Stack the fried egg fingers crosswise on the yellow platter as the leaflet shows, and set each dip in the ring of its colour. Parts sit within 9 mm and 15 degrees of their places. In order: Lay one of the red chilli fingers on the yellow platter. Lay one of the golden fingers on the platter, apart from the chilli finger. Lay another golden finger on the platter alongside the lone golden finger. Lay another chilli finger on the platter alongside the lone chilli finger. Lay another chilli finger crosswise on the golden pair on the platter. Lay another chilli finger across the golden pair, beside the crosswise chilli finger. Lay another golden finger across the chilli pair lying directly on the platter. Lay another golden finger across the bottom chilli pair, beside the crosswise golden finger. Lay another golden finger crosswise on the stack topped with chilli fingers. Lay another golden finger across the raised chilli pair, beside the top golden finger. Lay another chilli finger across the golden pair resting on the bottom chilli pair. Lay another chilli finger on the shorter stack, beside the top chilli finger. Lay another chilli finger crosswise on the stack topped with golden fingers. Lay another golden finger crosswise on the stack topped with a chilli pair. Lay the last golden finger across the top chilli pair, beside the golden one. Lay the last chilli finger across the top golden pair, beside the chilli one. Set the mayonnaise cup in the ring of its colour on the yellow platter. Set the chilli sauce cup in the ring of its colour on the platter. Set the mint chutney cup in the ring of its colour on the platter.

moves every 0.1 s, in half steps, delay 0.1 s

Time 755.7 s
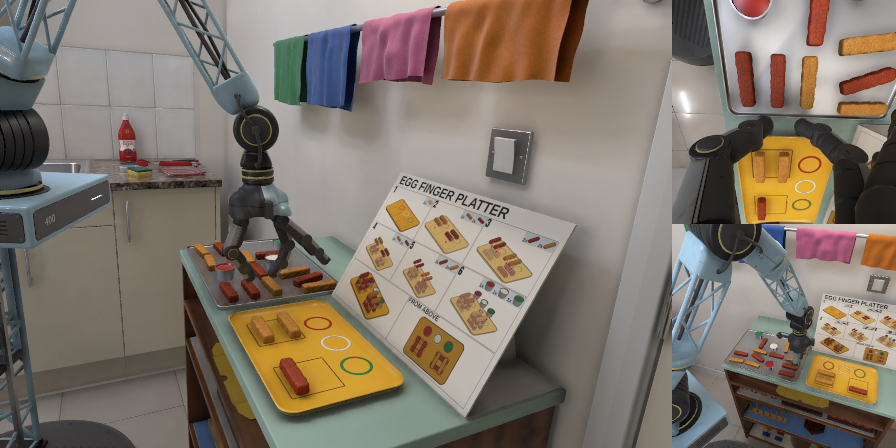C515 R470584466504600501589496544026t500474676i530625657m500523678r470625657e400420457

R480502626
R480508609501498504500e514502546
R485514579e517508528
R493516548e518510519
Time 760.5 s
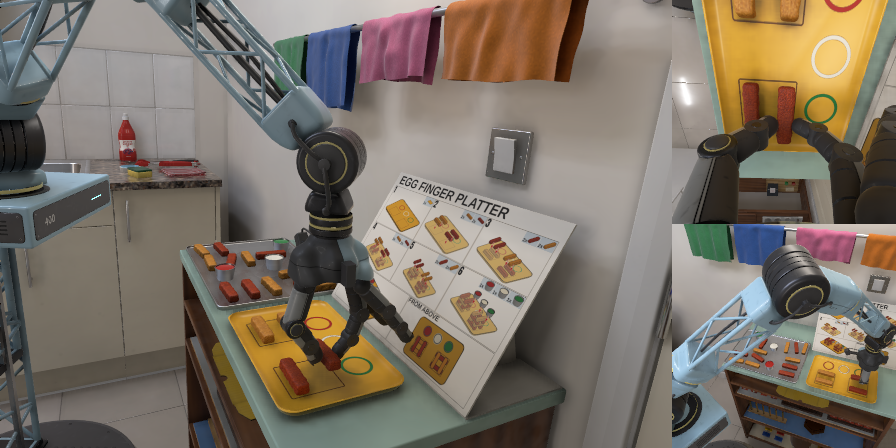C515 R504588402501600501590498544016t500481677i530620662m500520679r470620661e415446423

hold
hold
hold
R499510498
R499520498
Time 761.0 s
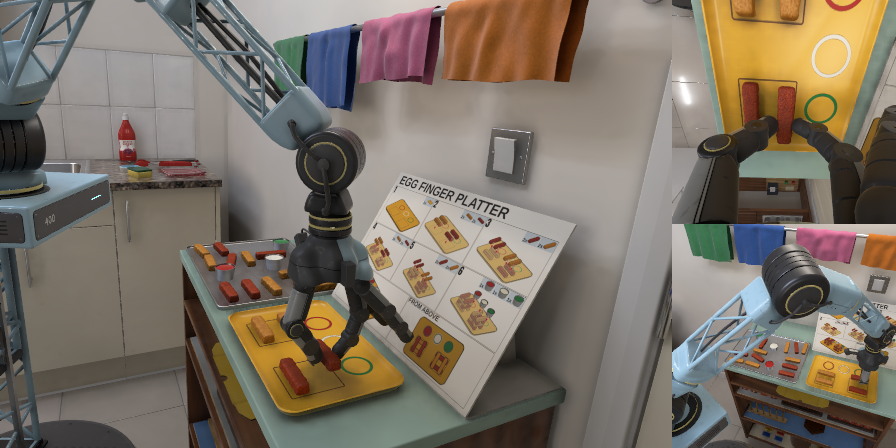C515 R504588402502600500590498544016t500481677i530620662m500520679r470620661e415446423

R499528498
R500526500i500503497
R500520500t500501499i500504496m500497499r500501499
R500510500t500497499i500505496m500500499r500503497
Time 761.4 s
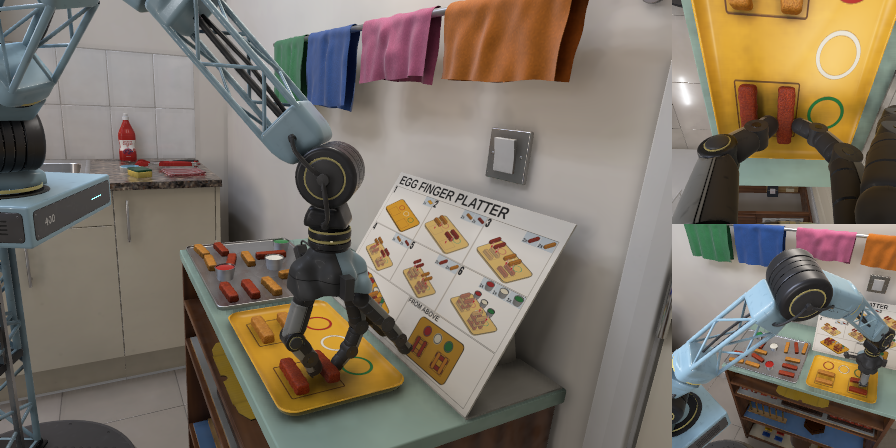C515 R504593402502600501590498544016t500481677i530620662m500520679r470620661e417448422

Rt500495499i500503497m500503499r500504496
Rt500495499i500503497r500504497
Ri500505496
Ri500503497
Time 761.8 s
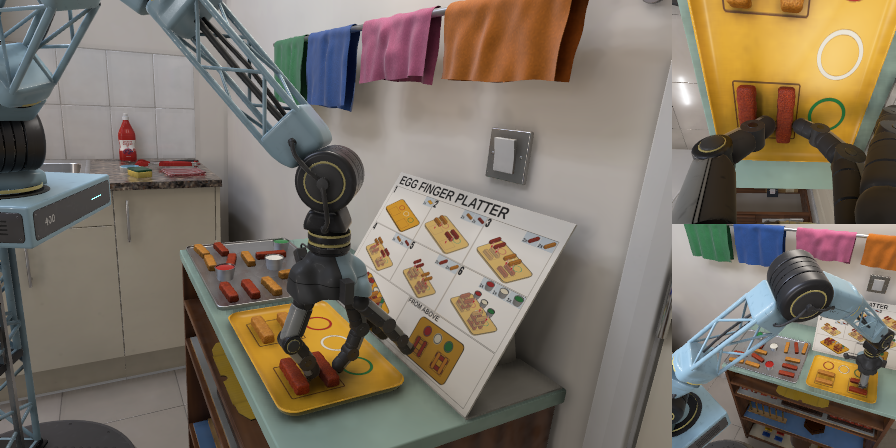C515 R504594402502600500590498544023t500476676i530618662m500522678r470625657e417449422

R500498500
R500488500i500505496
R498476501t500498500i500505496m500502500
R493458505t500495500m500505500
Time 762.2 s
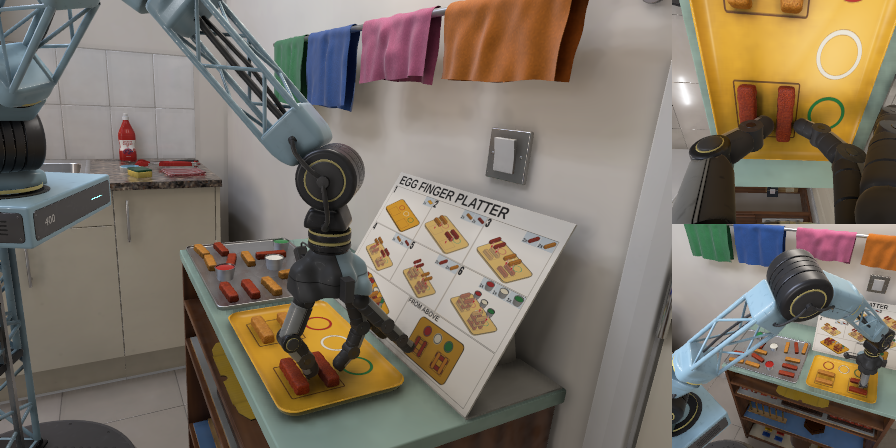C515 R504593402502600500590498544025t500475676i530619662m500523678r470625657e417448422

R485452512500498500500t500492500i500504496m500508500
R467460526500496500500t500489500m500511500
R446478544500494500500t500488500m500512500
R425494567501490502500t500488500m500512500
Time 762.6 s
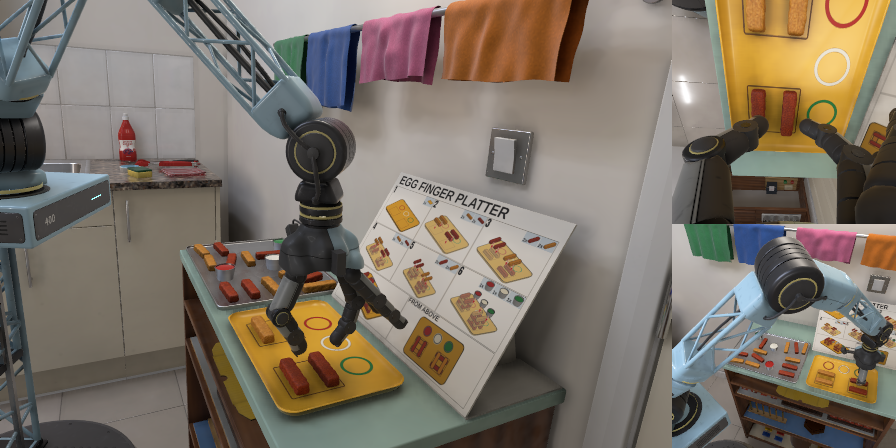C515 R501585404502600500589498546039t500468676i530623658m500530678r470625657e412442424

R413498585501488502500t500488500m500512500
R412500600501486502500t500487500m500512500
R420500610500486500500t500489500m500510500
R437500619501486502500e476462548
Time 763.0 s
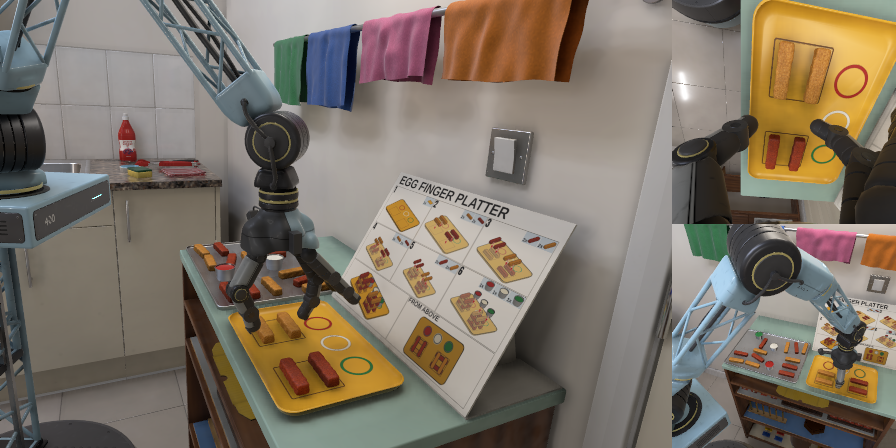C515 R482584423502600500584498554070t500453676i530624657m500546678r470625657e404431432

R454500625501486502500
R475500630501486502500
R492500636501486502500
R515500634501486502500
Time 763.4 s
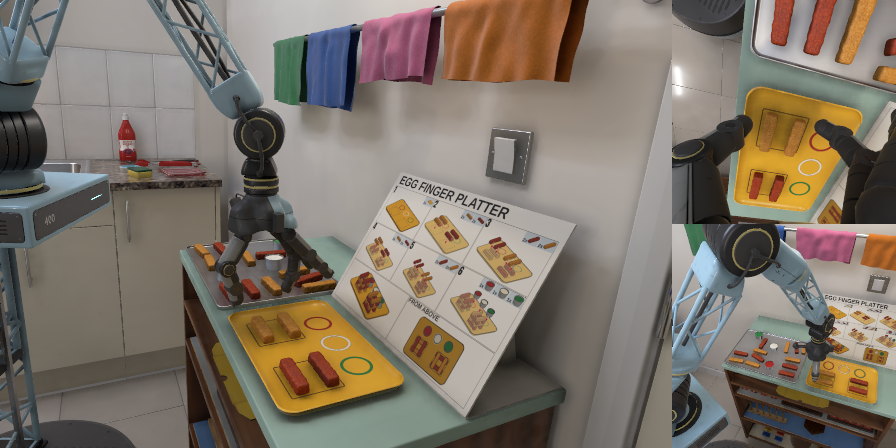C515 R474584448502600500579498562079t500448676i530624657m500550678r470625657e400424444

R533500629503486501500
R550502624503486501500
R561500618500488500500
R565502606500488500500
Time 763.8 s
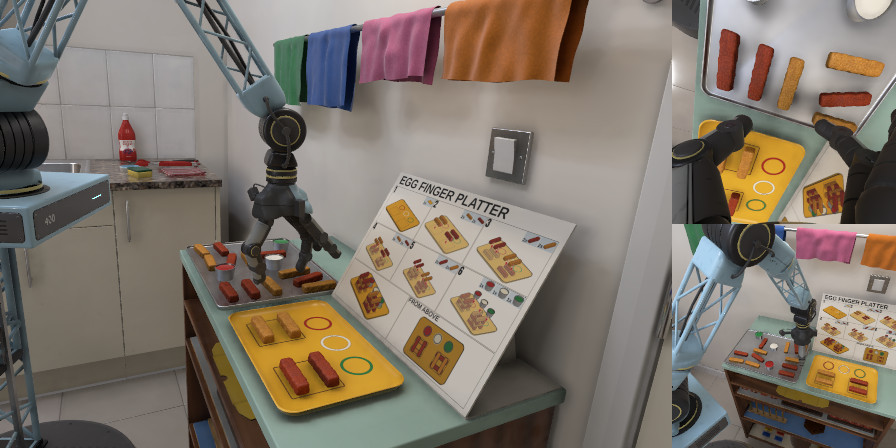C515 R479584471501600501573499568079t500448676i530624657m500550678r470625657e407425455

R560506588500490500500
R545514560502492499500
R529516536
R513512516502498499500
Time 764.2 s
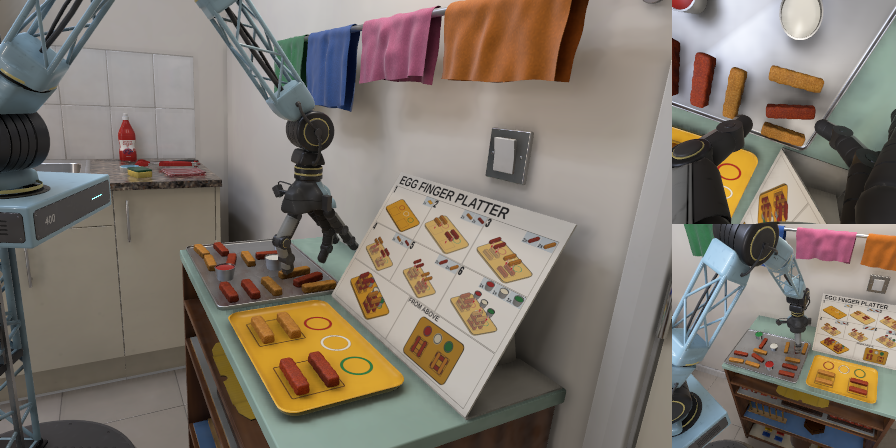C515 R491586491500600500568499574079t500448676i530624657m500550678r470625657e417431463

hold
hold
hold
hold
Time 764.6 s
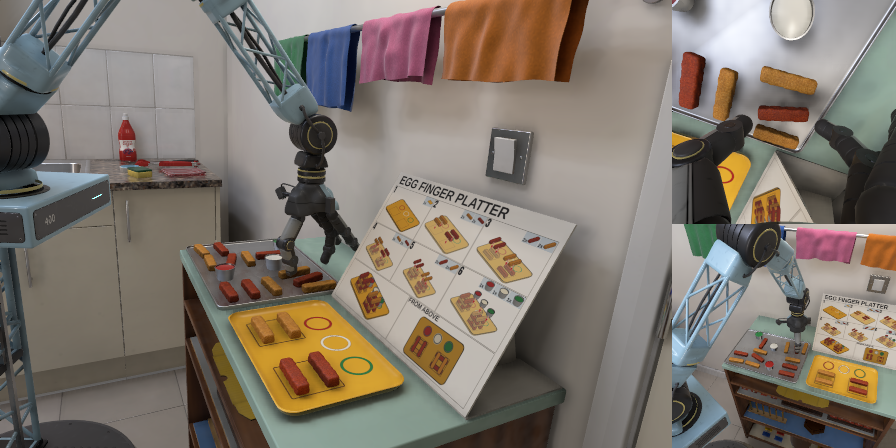C515 R492587492501600501567499574079t500448676i530624657m500550678r470625657e419432464

R500512500
R500524500
R500536500
R499538498t500502500m500498500
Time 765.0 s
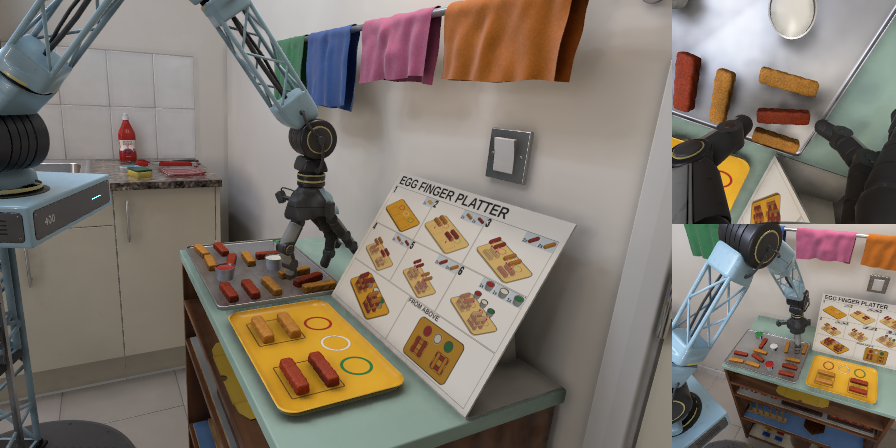C515 R492590492501600501567499574079t500448676i530624657m500550678r470625657e420433464

R499528498t500505500m500495500
R500516500
Rt500505500m500495500
Rt500505500m500495500
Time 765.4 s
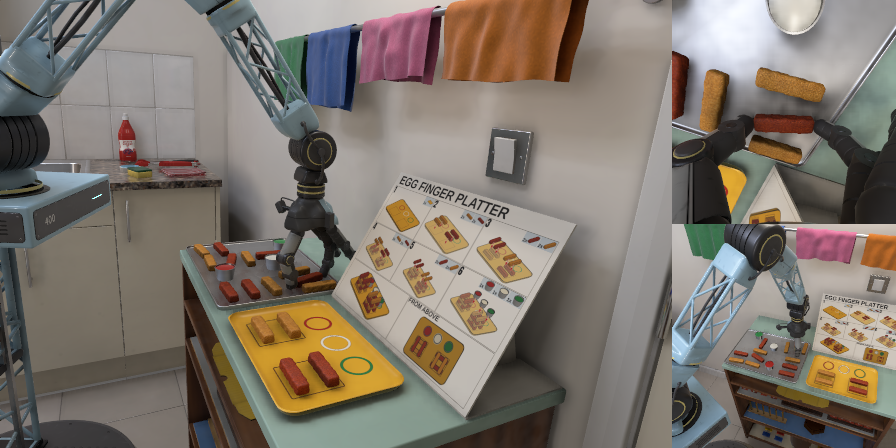C515 R492595492501600501568499574075t500450676i530624657m500548678r470625657e423436464

hold
Rt500505500m500495500
hold
Rt500505500
Rt500501500i500500501m500498500
R500498500i500498502r500499501
R500492500i500497503r500498501
R500482500i500498502r500498502
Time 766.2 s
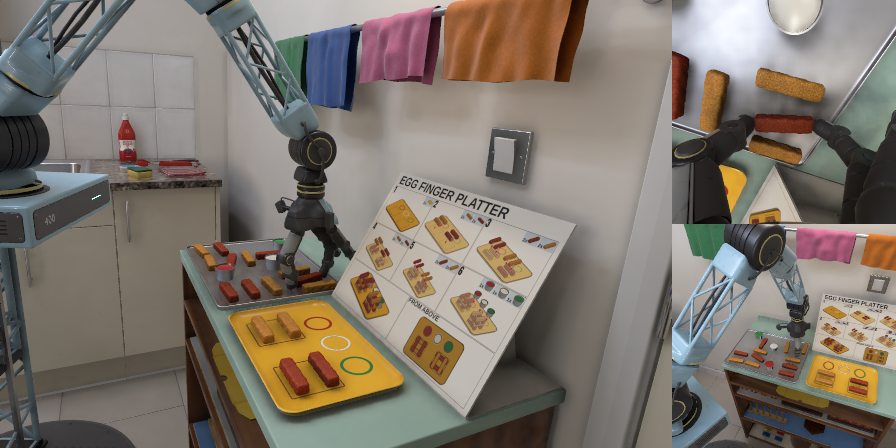C515 R492595492501600501567499574073t500451676i530625656m500547678r470625657e423436464

R497470499e483486489
R493450492500502500500i500501499r500498502
R484432481500506500500r500499501
R465430460500510500500
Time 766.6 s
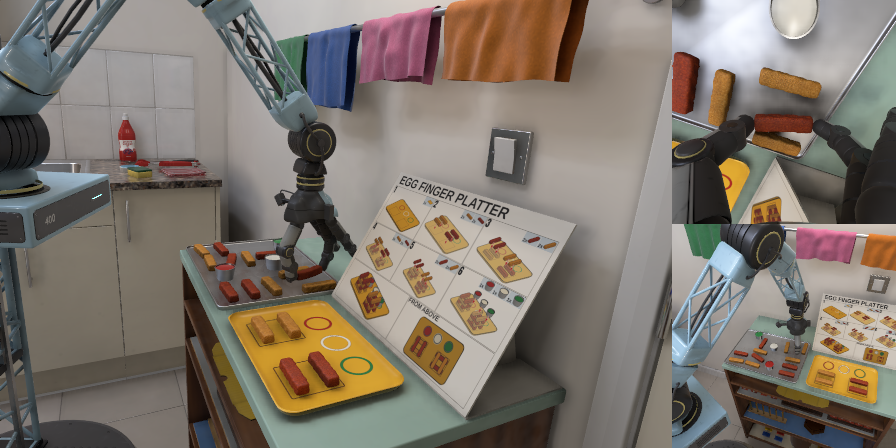C515 R492591492501600501568499574074t500451676i530622659m500547678r470623659e420433463

R449446436500516500500
R441470403500522500500i500499501
R441488381501526502500
R455498367501528502500
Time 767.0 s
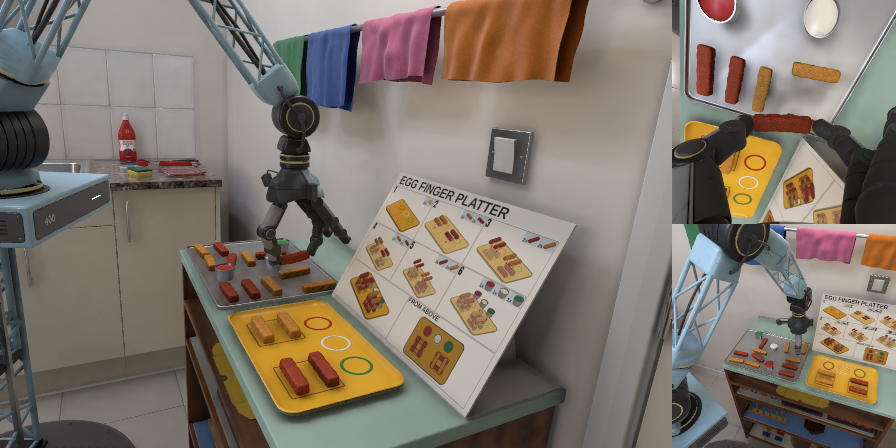C515 R485579482502600501574498568074t500451676i530622659m500547678r470622659e406423459

R471504363501526502500
R491516373500524500500i500500499
R502528388498520501500
R510530421498516501500i500501499
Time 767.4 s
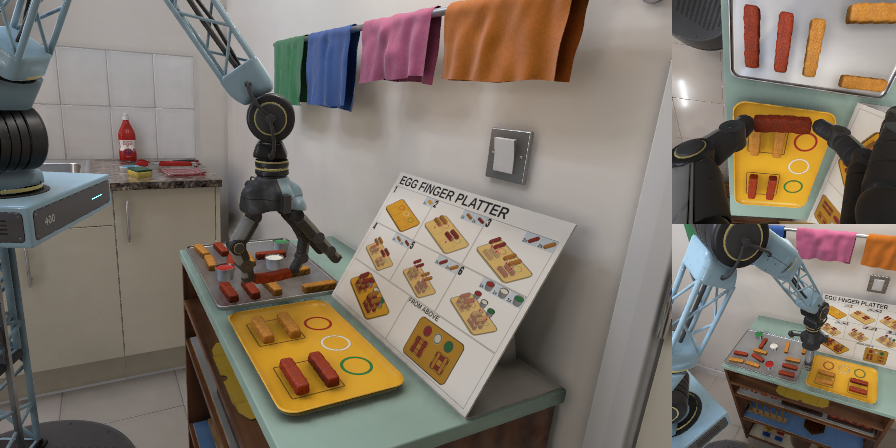C515 R477578455501600501585498553074t500451676i530621660m500547678r470622659e400422449

R509524451498510501500i500500501
R505512479
R502504493
Ri500500499
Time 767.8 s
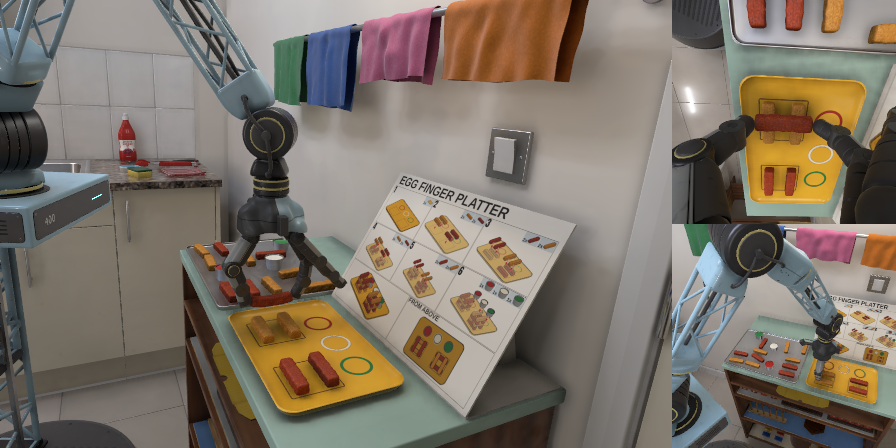C515 R478584440501600501590499544074t500451676i530622660m500547678r470622659e403426444

hold
R500502500
R500510500
R501520502500502500500
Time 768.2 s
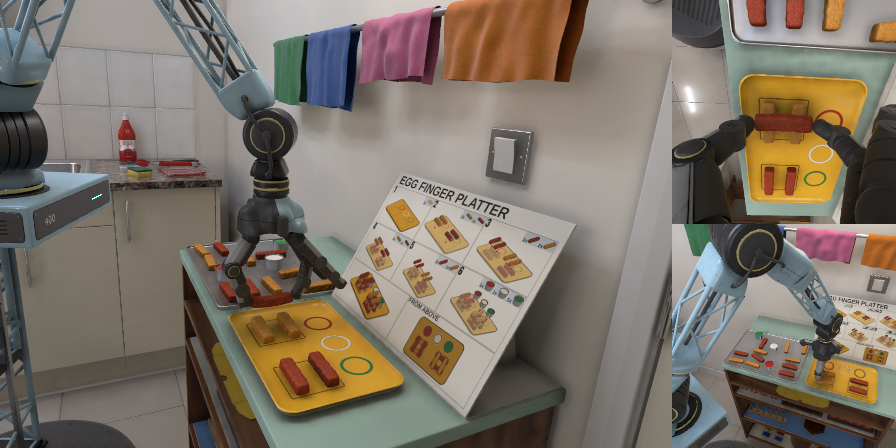C515 R478584440501600500590499544074t500451676i530617664m500547678r470622659e403426444

R501526502
R500524500i500505496
R500516500t500500499m500500499r500501499
R500508500t500497500i500505496m500502500r500502498
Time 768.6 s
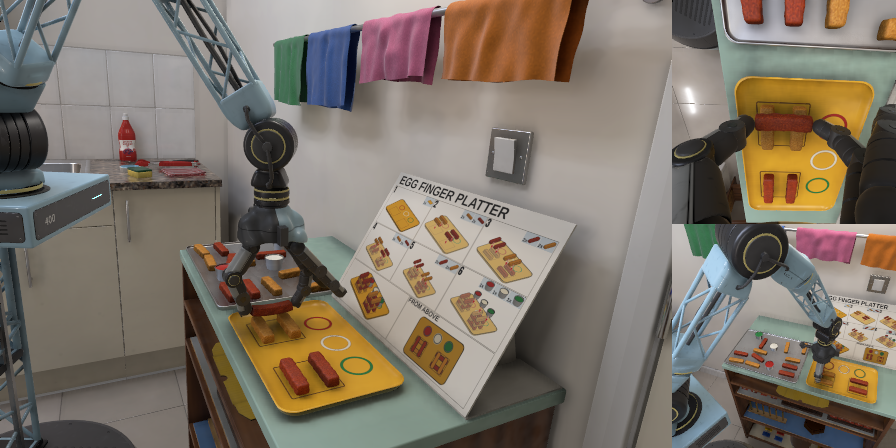C515 R478588440501600500590499543074t500451676i530616664m500547678r470622659e406428444

Rt500495500i500505496m500504500
Ri500504496m500504500r500503497
Rr500504496
Ri500504497
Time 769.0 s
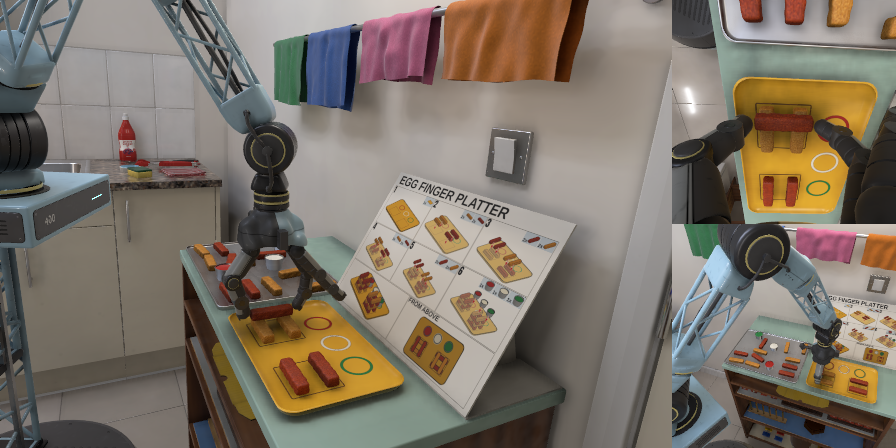C515 R478590440501600500590499543080t500447676i530622660m500550678r470622660e407428443

Ri500503497
R500488500i500504497
R498476501t500502500m500498500r500503497
R496464506t500505500m500495500
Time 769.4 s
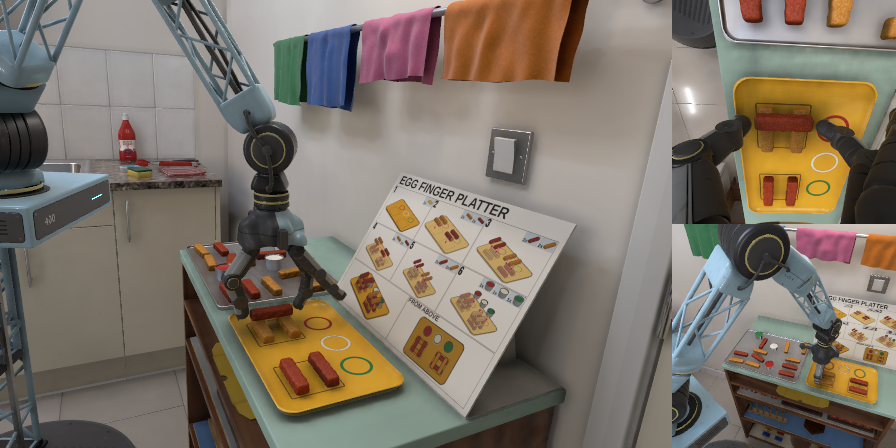C515 R478589440501600500590499543083t500446676i530624657m500552678r470622660e406428444

R493460516t500509500m500491500e471480507
R484470536500498500500t500511500m500489500
R470486561t500512500m500488500
R456498592t500512500m500488500
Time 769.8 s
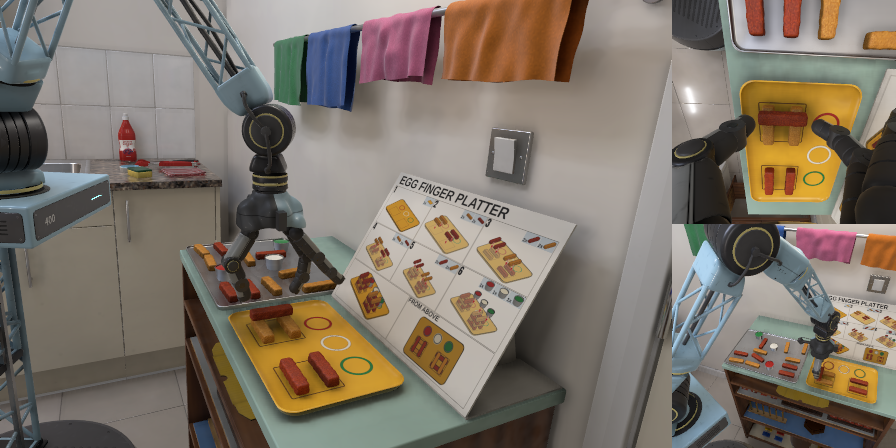C515 R477582443501600500590499544068t500453676i530624658m500544678r470621660e401424446

R449500612500498500500t500512500m500488500
R444500622500496500500t500512500m500488500
R442500623t500513500m500488500
R442500623503496501500t500502499i500500499m500498499r500503497
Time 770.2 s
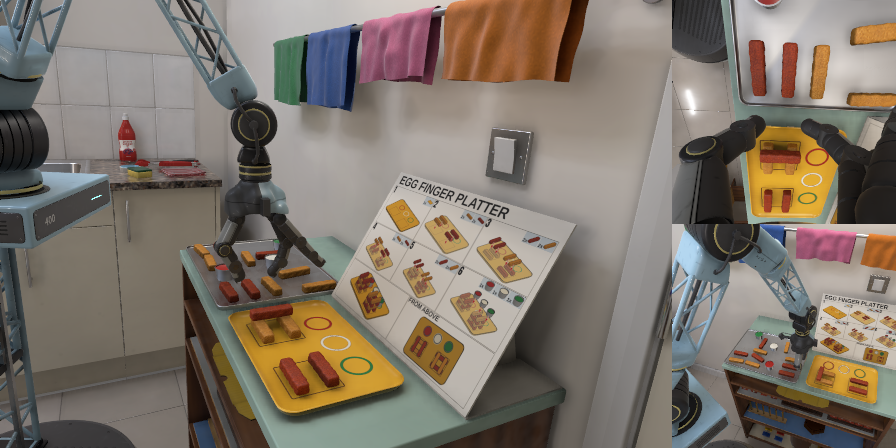C515 R468582461502600500589498545045t500464676i530624658m500532678r470621660e397419457

R444500622t500502499i500499501m500498499r500502498
R442500623t500503500i500501499m500498500r500504496
R443500625500496500500t500502500m500499500r500504496
R443500625t500501500i500502498r500504497
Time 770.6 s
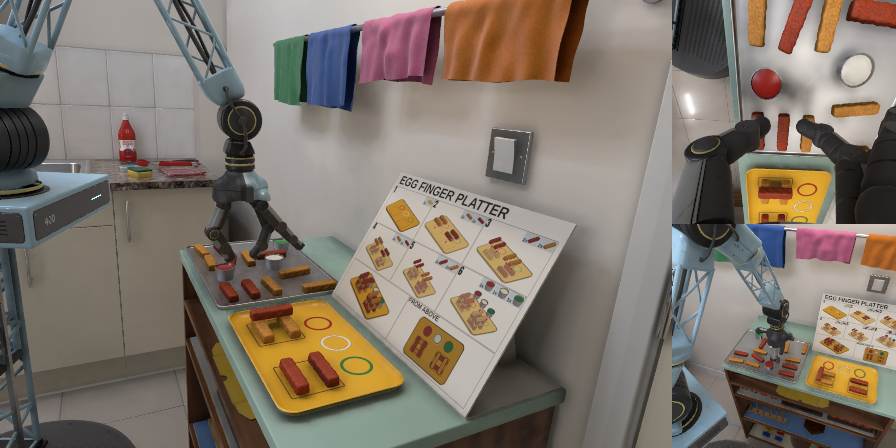C515 R455582489502600500589498547031t500471676i530622660m500525678r470620661e394415470

R444500622503496501500t500501500i500503497m500499500r500505496
R444500622503498501500i500502498
R444502620503498501500i500502498m500499500r500501499
R447512613i500501499
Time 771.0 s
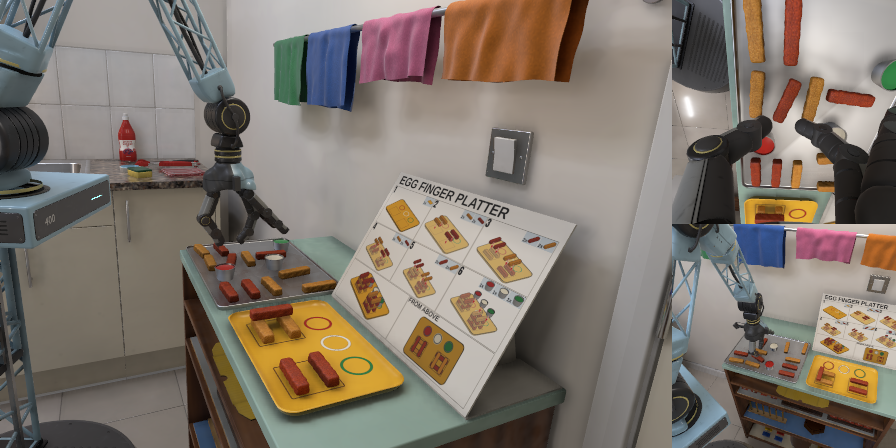C515 R443582514502600500587498549028t500473676i530622660m500524678r470623658e390413483

R456522596503496501500t500502500i500503497m500499500r500502498
R468526568t500501500i500503497r500502498
R481522544i500503497r500501499
R492512518500500500500t500501500i500504496r500503497
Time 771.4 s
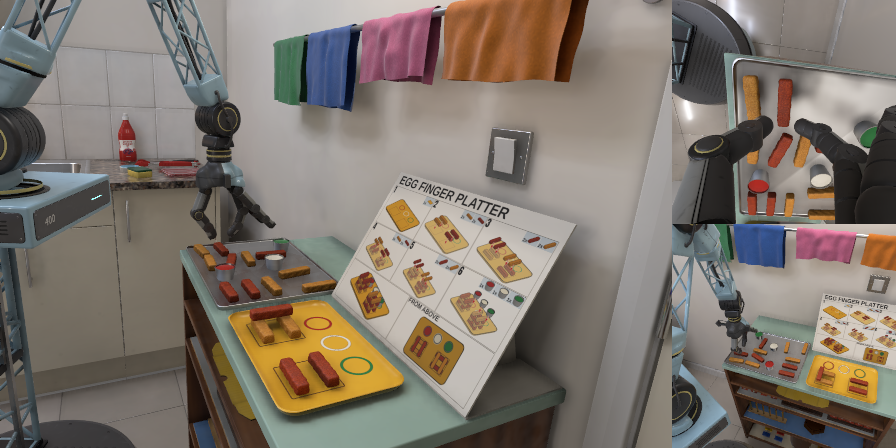C515 R434585534502600501586498550026t500474676i530620661m500523678r470622660e392415494

R498504505i500504496r500503497
Ri500504497r500502498
Rm500499500
R500502500i500505495r500504496
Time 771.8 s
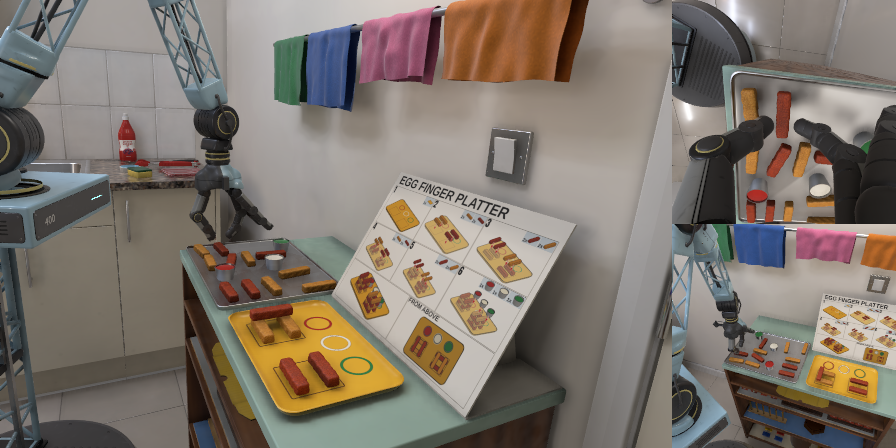C515 R433587537502600500586498550024t500475676i530620662m500523678r470621661e393416497

R500512500i500502498r500504496
R499524498i500502498r500505496
R500534500r500503497
R500536500t500501500r500505495
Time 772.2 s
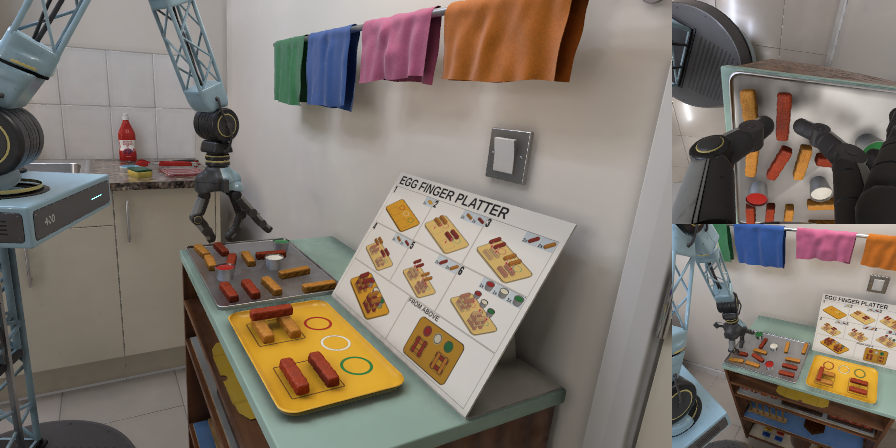C515 R433588536502600501586498550024t500475676i530623658m500522678r470620661e395417498

R500528500t500504500m500496500r500504496
R500516500
Rt500504500
Rt500504500m500496500
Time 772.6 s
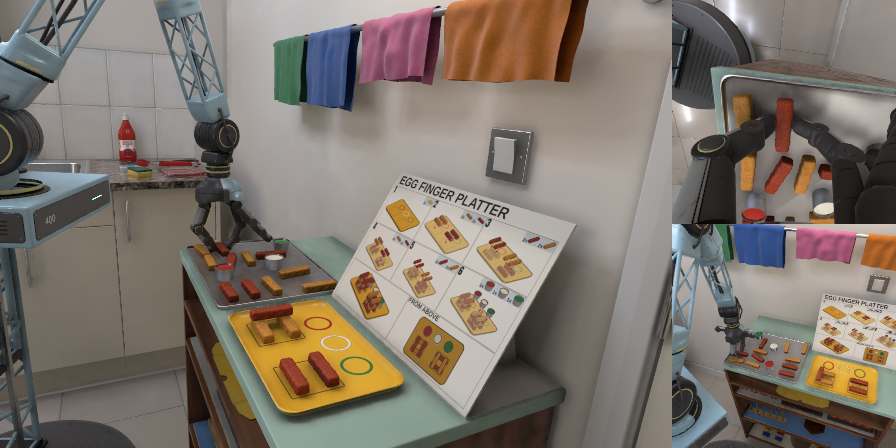C515 R433595537501600501586499550019t500478676i530624657m500520678r470620661e399420502

Rt500505500m500495500
hold
Rt500501500m500498500
Rt500502499i500499501m500496499r500504496
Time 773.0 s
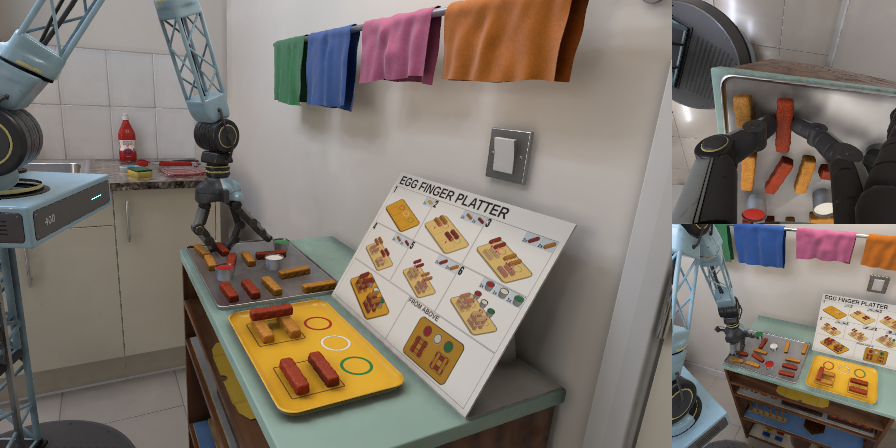C515 R433595537502600501586498550017t500479676i530624657m500519679r470620661e399420502

Ri500498502r500503497
R499498498i500497503
R499492498r500503497
R500482500e491490482
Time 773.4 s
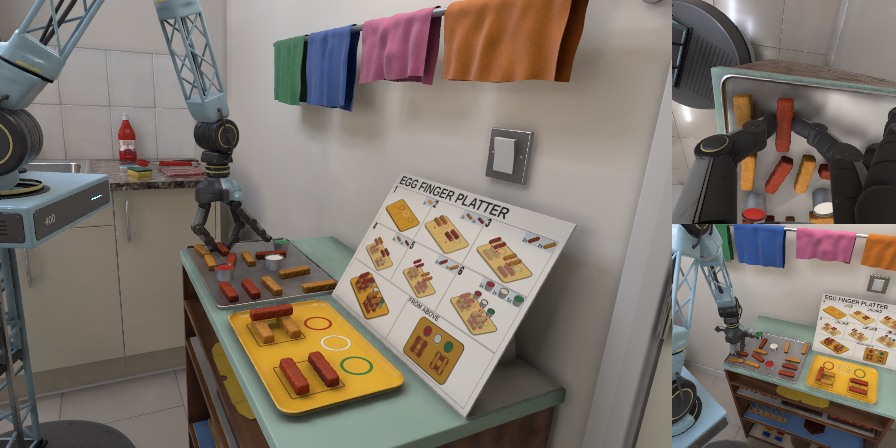C515 R433594536502600501586498550017t500479676i530623659m500519679r470618663e399420501

R501472497500502500500i500500499
R505452490500504500500
R509440479500510500500i500501499
R519444456500520500500
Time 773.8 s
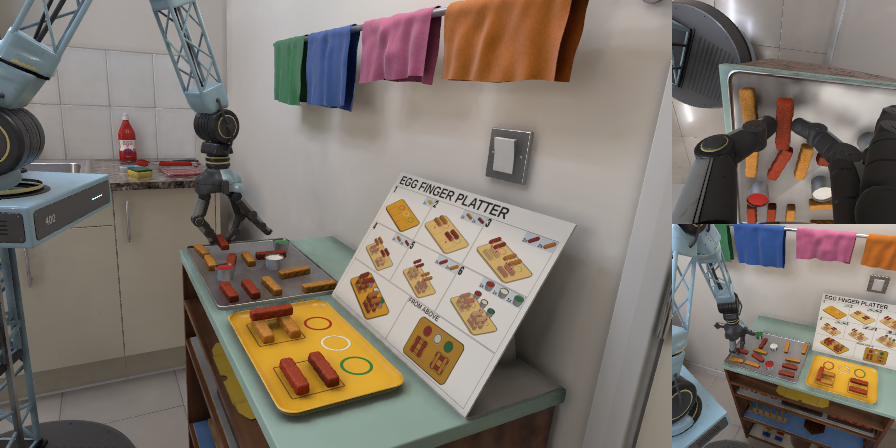C515 R433587535502600501587498549017t500479676i530618663m500519679r470617664e395417497

R533464431500530500500
R546484407501540502500
R552494390500548500500
R556500380500552500500
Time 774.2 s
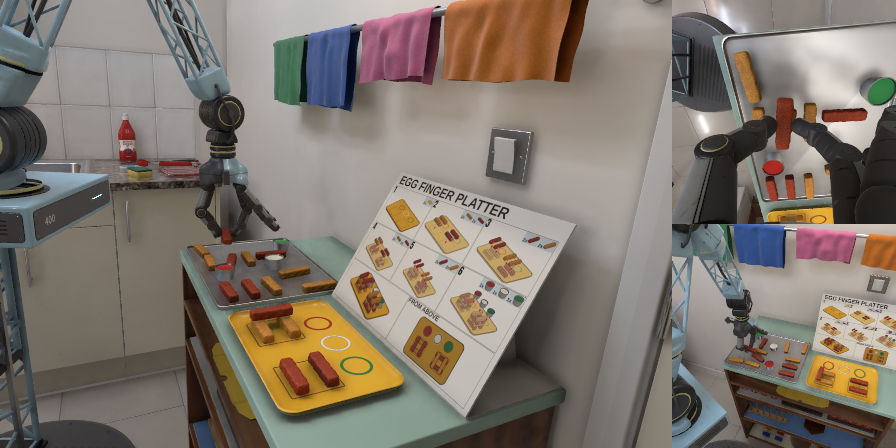C515 R441581520502600501596498527017t500479676i530619662m500519679r470617664e388412488

R556500380500552500500
R556500380500552500500
R557500381499552498500
R557500381497552499500
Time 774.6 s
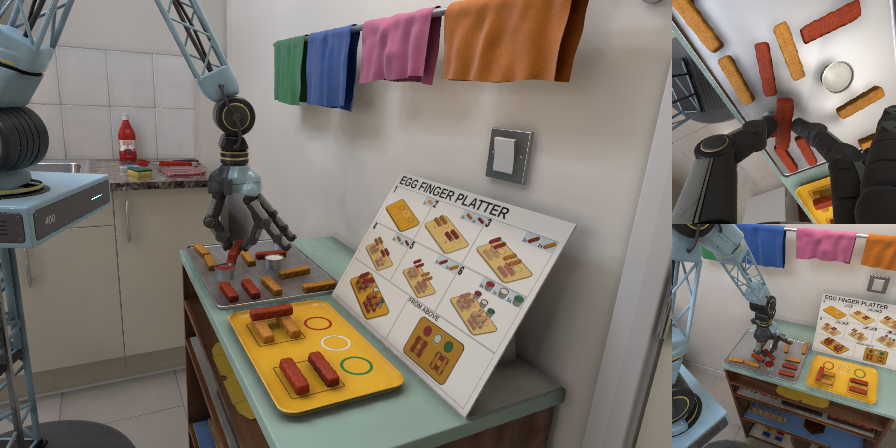C515 R452581496502600501600498490017t500479676i530620662m500519679r470617664e391413480

R557500381498552501500
R556500380498552501500
R556500380499552498500
R555500382497552499500e530520461
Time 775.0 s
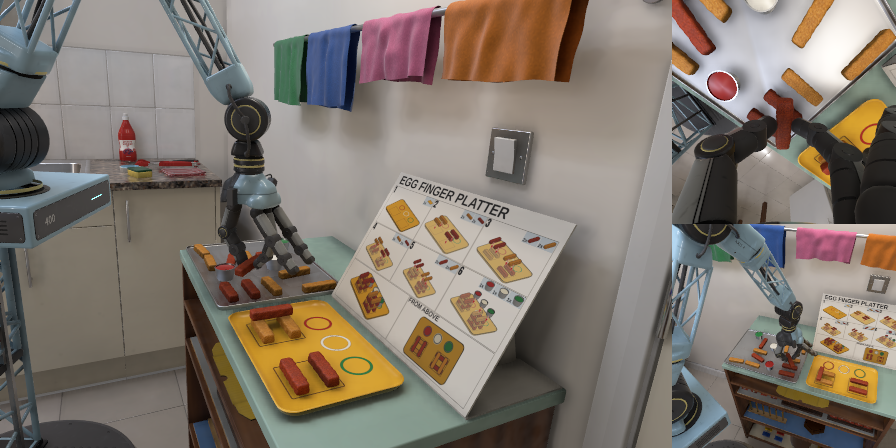C515 R464581472501600500589499455017t500479676i530620662m500519679r470617664e396416473

R557500381497550499500e532522462
R557500381499550498500
R556500384499550498500
R549502393498548501500
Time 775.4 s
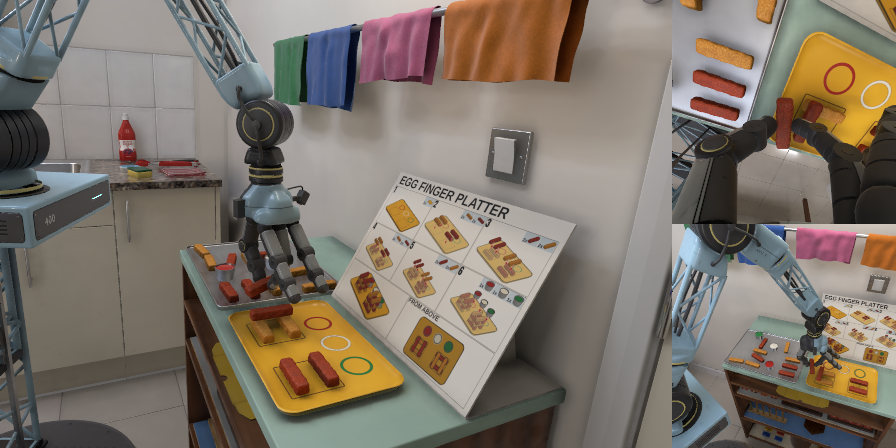C515 R474581451501600499570499429017t500479676i530620662m500519679r470617664e403420465

R544508408498540501500
R532514434499528498500
R520516458499518498500
R509512484
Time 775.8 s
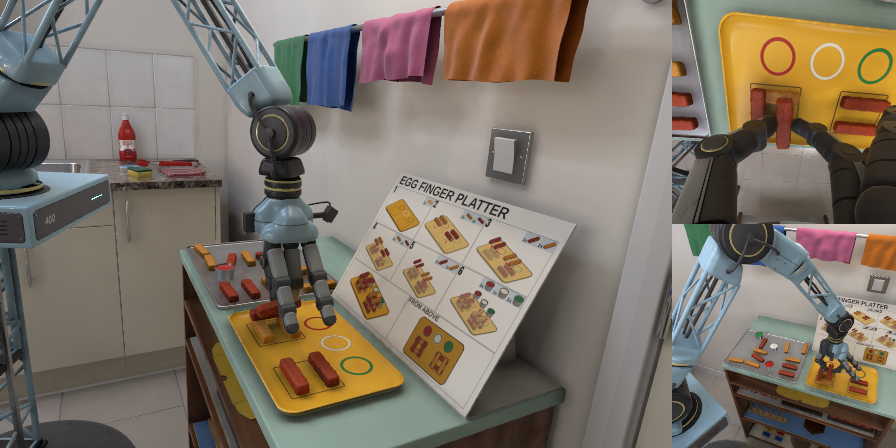C515 R484582432500600499547499412017t500479676i530620662m500519679r470617664e410427459

R503504497
hold
hold
hold
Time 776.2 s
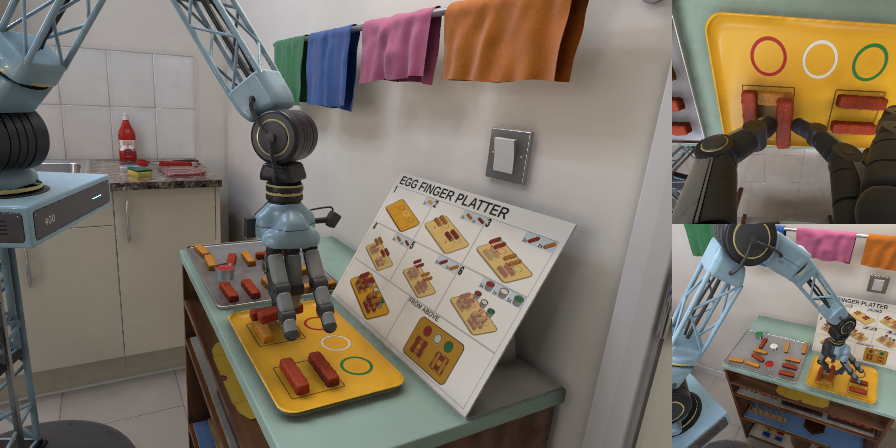C515 R485584429501600499544498410017t500479676i530620662m500519679r470617664e412428458

R501500502498500501500
R503508501495502508500
R503520503493502516500
R503530503494502513500
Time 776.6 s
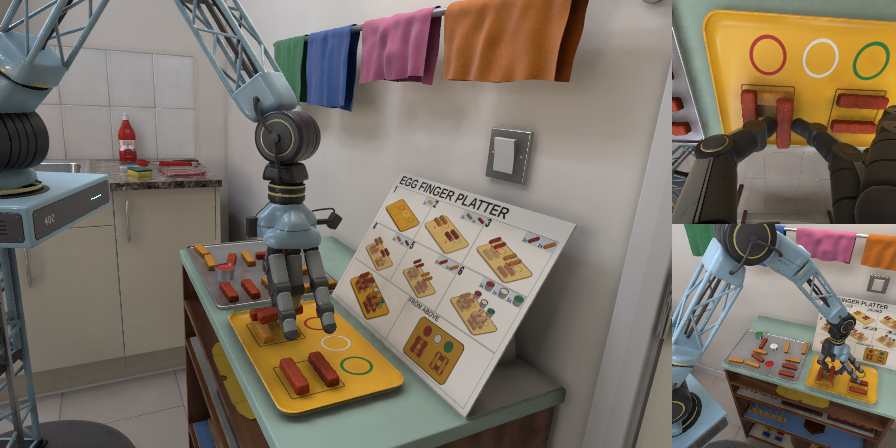C515 R485585429497600496543498410017t500479676i530620662m500519679r470617664e413429459

R502528499i500503497r500505496
R497516499t500501500i500504496m500498499
R500508500t500498500i500505496m500501499r500508493
Rt500496500m500503499r500505496
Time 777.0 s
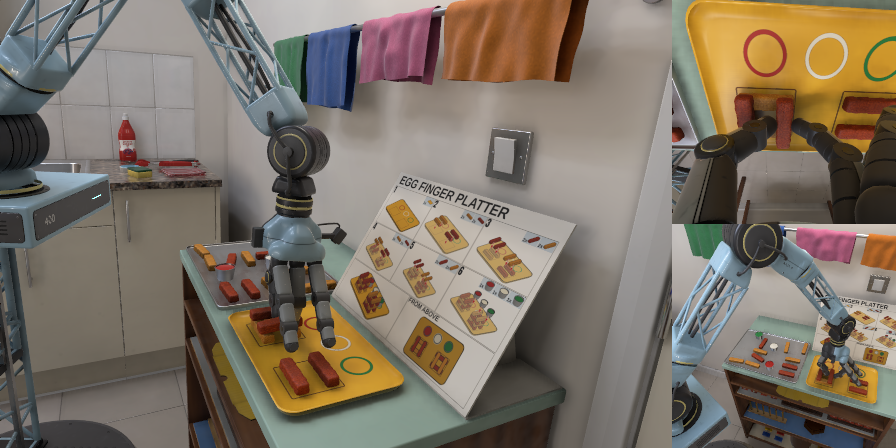C515 R485590429493600495543498410017t500479676i530619662m500519679r470620661e419433461

Rm500503499r500503497
Rt500497500i500505496m500503500r500502498
hold
R500498500i500502498
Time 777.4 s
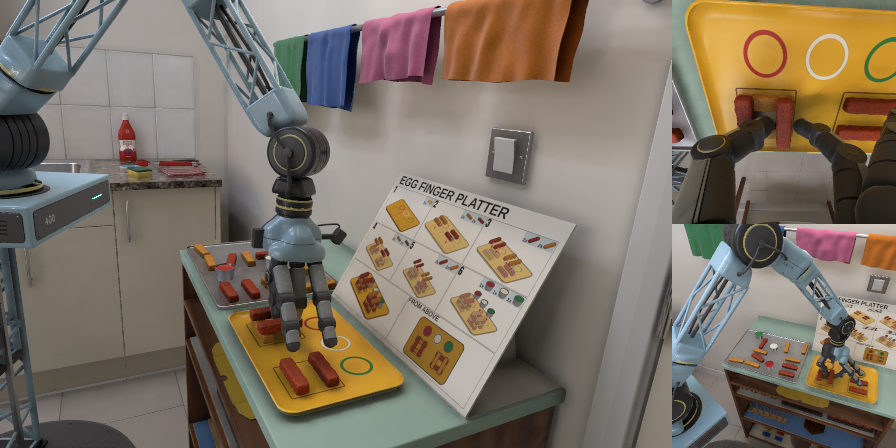C515 R485590430493600495543498410024t500475676i530624658m500522678r470624657e419433461

R500488500
R499476503t500499500m500501500
R497464508t500495500m500505500
R494460517t500492500m500508500
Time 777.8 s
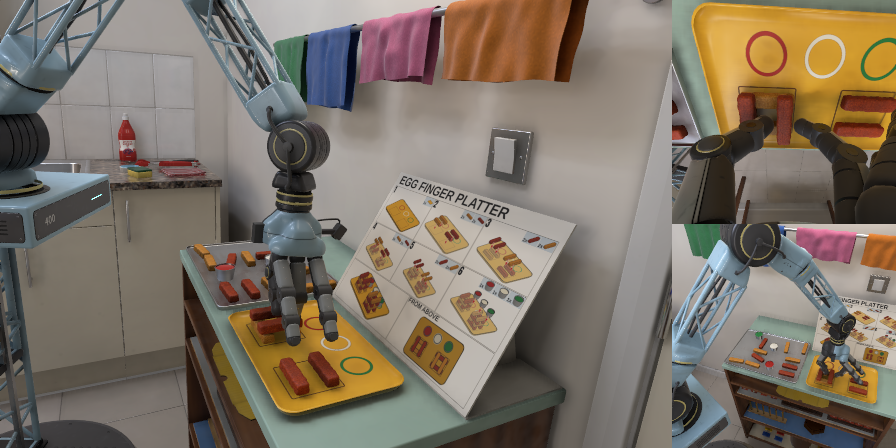C515 R485587430493600495543498410026t500475676i530625657m500523678r470625657e418432462

R485470540t500489500m500511500
R478486566t500488500m500511500
R467498598501502497500t500488500m500512500
R461500620t500488500m500512500
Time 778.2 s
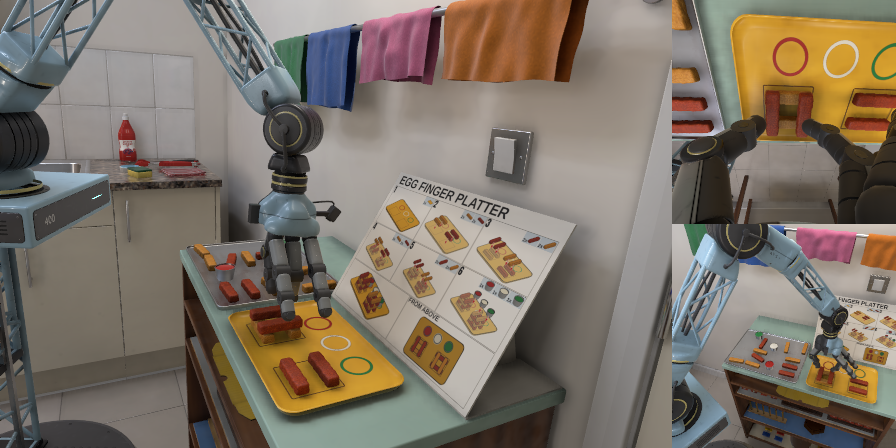C515 R481582440494600495543498410048t500463676i530625657m500535678r470625657e413427466

R454498631503502497500t500487500m500512500
R455498633t500487500m500512500
R454500631503500497500e465478548
R455500633e467480547
